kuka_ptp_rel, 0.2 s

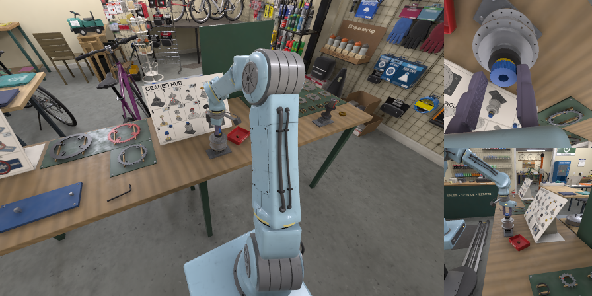R joints 22 30 19 97 -29 65 -69, 569 -75 146, -1 1 -100, -80 60 1, 36. Torso joints 531. Camera 14 151 641, 64 -29 -71, -41 -91 0

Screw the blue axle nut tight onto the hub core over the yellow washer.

PTP_REL {A1 4.03, A2 0.54, A3 5.00, A4 0.36, A5 -3.30, A6 0.42, A7 -20.95}
